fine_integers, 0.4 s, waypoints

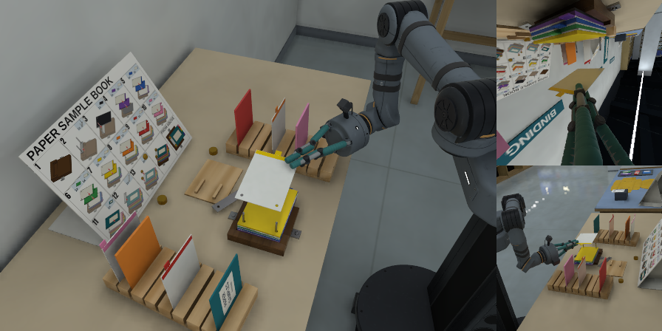R 503 29 150, 75 66 -4, -56 60 -58, 5. Base. Camera 514 709 832, 9 -69 -72, -99 -13 0
50325,2871,14997,-10000,12675,823,533,0,0,0

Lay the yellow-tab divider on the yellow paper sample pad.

50181,2397,12101,-9671,13115,949,0,-5,-2,0
